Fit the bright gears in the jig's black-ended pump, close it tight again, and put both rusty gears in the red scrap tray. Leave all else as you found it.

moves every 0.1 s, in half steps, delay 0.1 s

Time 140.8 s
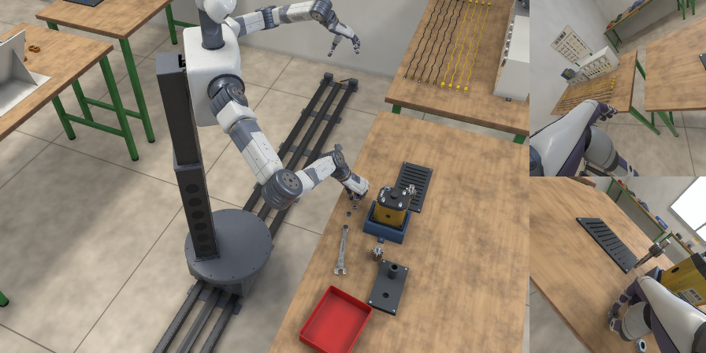C546 R576834544500600500599500483006t514531624i516559626m507545563r490543557l478541552e505755485 L574763683500600500401500483096t515512623i521394624m504394625r487393622l472396602e495749732

Rt500499500i500503500m500501499r500501499l500501499
Rt500497500i500505500
Rt500497500
Rt500497500
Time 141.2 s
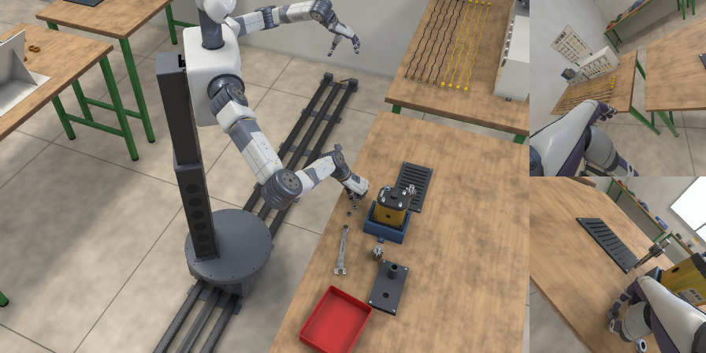C546 R576834544500600500599500483008t514530624i516561625m507546563r490543556l478542551e505755485 L574764683500600500401500483096t515512623i521394624m504394625r487393622l472396602e495749732

Rt500497500i499504501
R499498499t500497500
R499480499t501497500i499504501
R501454499500508500500t501501500
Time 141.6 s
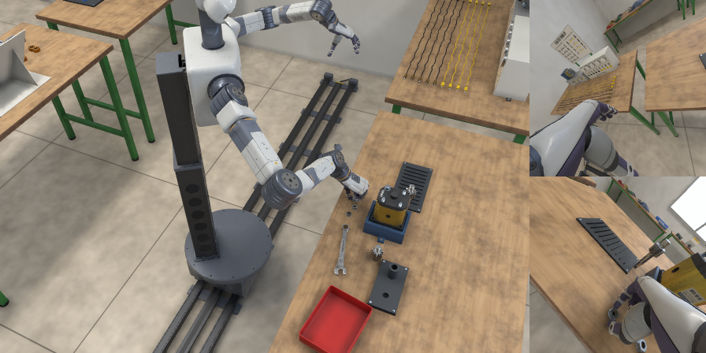C546 R576834544500600500599500483012t514527624i516563625m507546563r490543556l478542551e505755485 L574764683500600500401500483096t515512623i521394624m504394625r487393622l472396602e495749732

R503420500500536500500m500500503r500498504l500500502
R501400501500568500500m500498506r500499503l501498505
R501390499500588500500m500497506r500498507l501497506e550500533
R507390493499596501500i500500499m499499506r500499504l500499503e562502544
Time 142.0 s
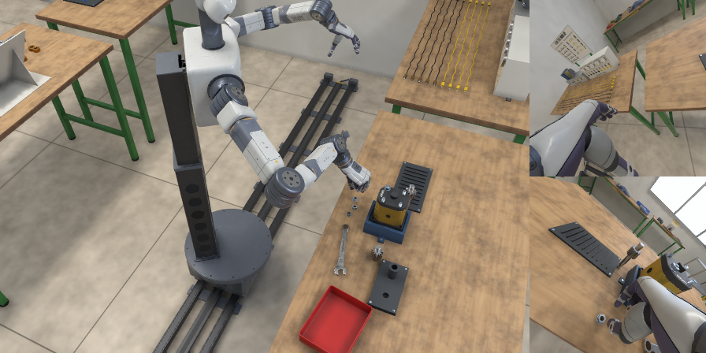C546 R576821544500600501592500461013t515528624i515566626m507545566r490542559l478541553e507753486 L574763683500600500401500483096t515512623i521394624m504394625r487393622l472396602e495749732

R519396480499600501500m499501504r500501503l500500502e566502551
R530408467499600501500m499501504r500500502l500500502e563500554
R537430461500590503500t500499500m500500502r500500502e559464541
R540446455500582503500m500500502e559428535
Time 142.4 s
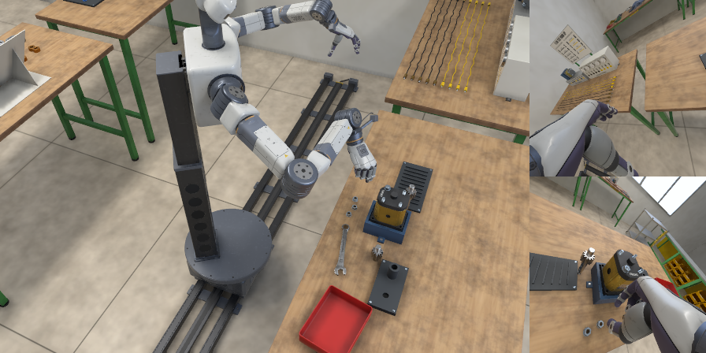C546 R580799539501600500542500409012t515528624i515567625m506544573r490541564l478540558e518754494 L574763683500600500401500483096t515512623i521394624m504394625r487393622l472396602e495749732

R546456447499578501500r500499501l501500501e553404528
R554456437499582501500r500499501e545408532
R557460434499580501500r500499501e539426537
R547468448500564500500l500499501e534446537
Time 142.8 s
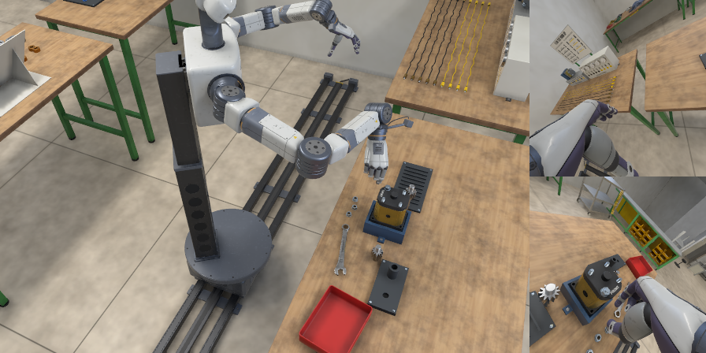C546 R590790528500600500487500401013t515527624i515567625m506544574r490540565l479540559e528738500 L574763683500600500401500483096t515512623i521394624m504394625r487393622l472396602e495749732

R533480465499544499500e523464528
R521486478499526499500e515480519
R509492486500514500500e509490510
R503498494500506500500
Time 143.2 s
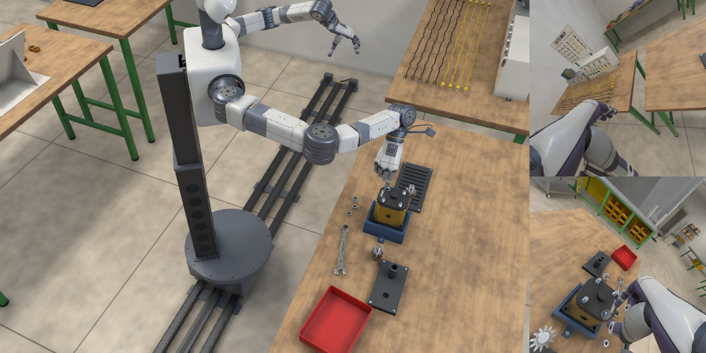C546 R596786521500600500460500408013t515527624i515567625m506544574r490540566l479539560e534730506 L574764683500600500401500483096t515512623i521394624m504394625r487393622l472396602e495749732

hold
hold
R500500500
hold
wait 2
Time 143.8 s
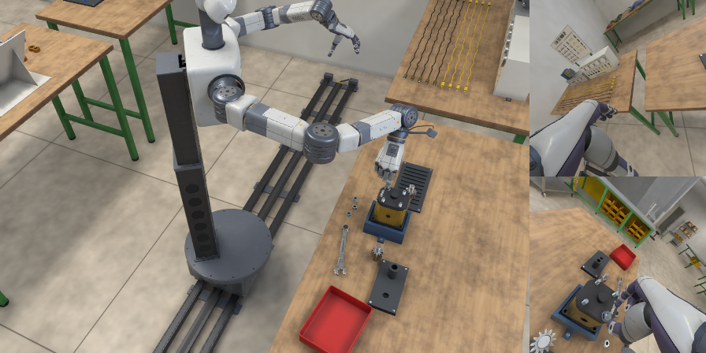C546 R596786521500600500459500409013t515527624i515567625m506544574r490540566l479539560e534729507 L574764683500600500401500483096t515512623i521394624m504394625r487393622l472396602e495749732

R500514500e503498500
R500530500e503498503
R499538501e504502504
R499534501t500504500i500496500
R500522500500498500500
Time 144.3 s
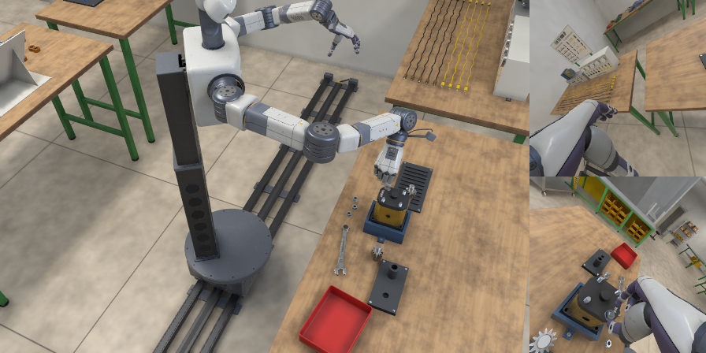C546 R596790521500600500459500409013t515527624i515567625m506544574r490540566l479539560e534729507 L574764683500600500401500483096t515512623i521394624m504394625r487393622l472396602e495749732

Ri500496500
R500500500500496500500t500503500i500496500
R500500500500490500500t500503500i500496500
R500500500500468500500t500503500i500496500
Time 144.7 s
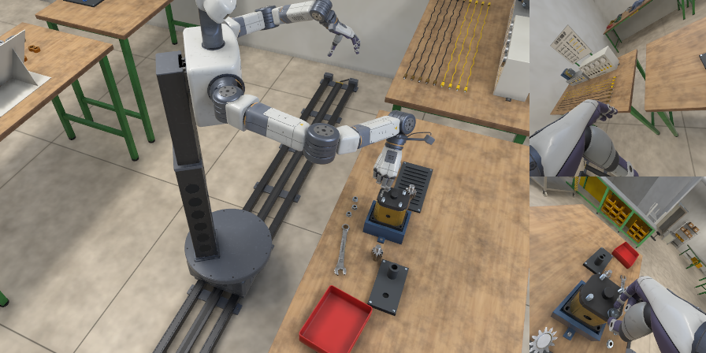C546 R596793521500600500459500409007t515531624i515563625m506544574r490540566l479539560e534730507 L574764683500600500401500483096t515512623i521394624m504394625r487393622l472396602e495749732

R500500500500442500500t500501499i500497499
R499502499500414500500t500506498i501492497m500500498r500501498l500501498
R500502497500396500500t500512496i502487495m500500497r500500497l501500497e446484435 Le500502500
R500500500500386500500t500513496i502487495m500500497r500500497l501501497
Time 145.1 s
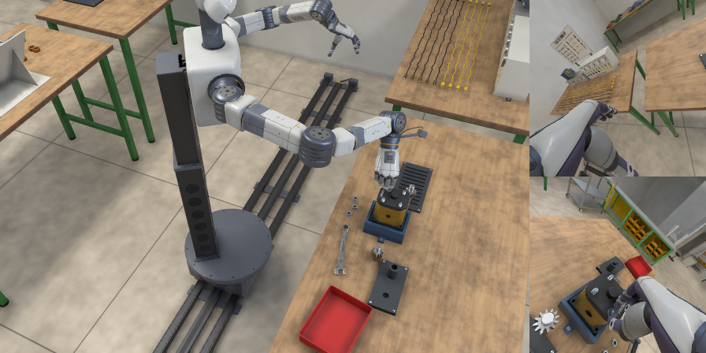C546 R596793521500600500495500400005t516532624i515561625m506544573r490540565l478539559e530729501 L574764683500600500401500483096t515512623i521394624m504394625r487393622l472396602e495749732

R500500500501384501500t501513496i502488496m500500497r500500497l501501497
R500500500501384501500m500500497r500500497
R500500500501386499500m500500497r500500497l500500498e416498438
R500500500501386499500m500500497r500500497l500500498
